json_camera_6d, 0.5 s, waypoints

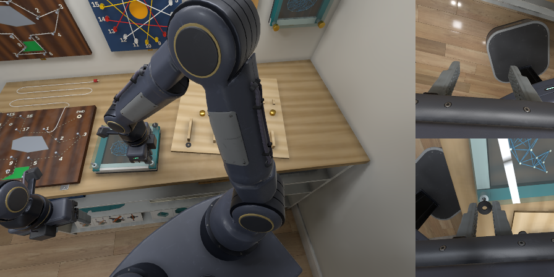R -196 60 665, 0 52 85, -5 -85 52, 21. L -361 224 530, 0 53 85, 96 -23 14, 72. Base. Head -36 58. Camera 690, 0 -53 -85
{"right": {"position": [-0.196, 0.060, 0.665], "rotation": [-0.999, 0.040, -0.022, -0.045, -0.853, 0.520], "gripper": 0.021}, "left": {"position": [-0.361, 0.224, 0.530], "rotation": [-0.267, -0.819, 0.507, 0.964, -0.226, 0.143], "gripper": 0.072}, "base": [0.000, 0.000, 0.000], "head": [-0.627, 1.015]}

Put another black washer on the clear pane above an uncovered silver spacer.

{"right": {"position": [-0.200, 0.063, 0.667], "rotation": [-0.999, 0.050, -0.023, -0.054, -0.851, 0.523], "gripper": 0.019}, "left": {"position": [-0.360, 0.223, 0.531], "rotation": [-0.265, -0.818, 0.511, 0.964, -0.224, 0.142], "gripper": 0.072}, "base": [0.000, 0.000, -0.001], "head": [-0.610, 1.005]}
